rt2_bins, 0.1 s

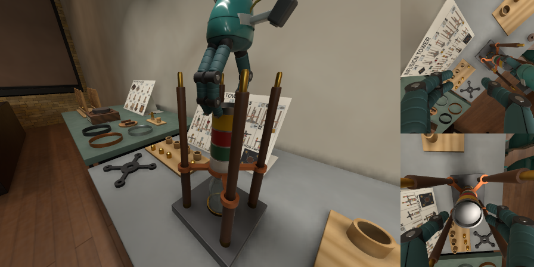R 395 198 1027, 1 -1 -100, -100 4 -1, 68, tips 0 -43 145, 12 42 147, -12 42 146. L 549 297 1202, 0 1 -100, -81 -59 -1, 51, tips 0 35 146, 12 -34 147, -12 -33 147. Base. Head 43 23. Camera 176 63 1072, 67 63 -39, 68 -73 0

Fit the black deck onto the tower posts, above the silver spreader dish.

0 129 126 140 128 128 128 117 128 128 128 128 128 128 128 128 128 122 136 129 128 128 128 106 128 132 128 128 124 128 128 124 128 128 128 128 128 128
